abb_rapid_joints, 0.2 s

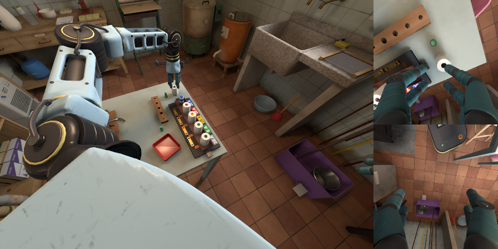R joints 113 77 -91 117 105 -106 -25, 388 -321 255, 0 0 -100, 38 93 0, 112, tips 19 -66 131, 19 66 131, -19 66 131, -19 -66 131. L joints 105 58 -118 74 -78 78 45, 532 413 99, -1 0 -100, 85 53 -1, 31, tips 19 24 131, 19 -24 131, -19 -24 131, -19 24 131. Torso joints 711. Base. Head 35 57. Camera 111 40 548, 44 31 -84, 57 -82 0
T_ROB_R: MoveAbsJ [112.9,76.9,-91.0,117.4,104.6,-106.3,-25.3], vmax, fine, tool0;
T_ROB_R: g_MoveTo 111.7;
T_ROB_R: Set_thumb [18.6,-65.9,131.2];
T_ROB_R: Set_index [18.6,65.7,131.2];
T_ROB_R: Set_middle [-18.6,65.7,131.2];
T_ROB_R: Set_ring [-18.6,-65.7,131.2];
T_ROB_L: MoveAbsJ [105.2,57.9,-118.2,74.5,-77.8,77.9,45.0], vmax, fine, tool0;
T_ROB_L: g_MoveTo 31.3;
T_ROB_L: Set_thumb [19.0,23.7,131.1];
T_ROB_L: Set_index [18.6,-23.7,131.0];
T_ROB_L: Set_middle [-18.6,-23.8,130.9];
T_ROB_L: Set_ring [-18.6,23.6,131.0];
Set_torso [711.1];
Set_base [0.0,0.0,0.0];
Set_head [35.0,57.0];

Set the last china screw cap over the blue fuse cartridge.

T_ROB_L: MoveAbsJ [104.3,55.8,-121.0,69.1,-75.5,75.2,63.6], vmax, fine, tool0;
T_ROB_L: g_MoveTo 31.6;
T_ROB_L: Set_index [18.6,-23.9,131.0];
T_ROB_L: Set_middle [-18.6,-23.6,131.2];
T_ROB_L: Set_ring [-18.6,23.4,131.0];
Set_base [0.1,-0.1,0.0];
